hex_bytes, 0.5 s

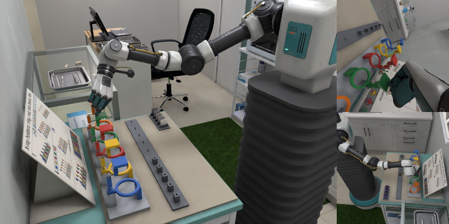R -269 498 916, -48 85 -20, 37 -1 -93, 0, tips 21 43 81, 18 44 123, 6 44 74, -10 41 66, -22 39 60. Base. Camera 686, 0 48 88, 100 1 0

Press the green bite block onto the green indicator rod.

72B7F46EA7FE809801FFF800800800800800800800800800800800800800800800800800800
